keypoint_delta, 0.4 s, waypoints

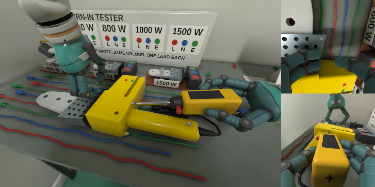R 148 166 171, -98 14 12, 9 -18 98, 36, tips 0 -26 144, 12 29 146, -12 25 147. L -123 188 256, 8 96 25, 22 -26 94, 21, tips 0 19 130, 12 -18 131, -12 -19 132. Base. Head 14 40. Camera 248, 0 64 77, 100 0 0

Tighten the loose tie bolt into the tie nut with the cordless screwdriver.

R507498500501498516499504487t500540478i500466488m500466485 L502511494499495515494503495t500500500i500501500m500479506 B500500500
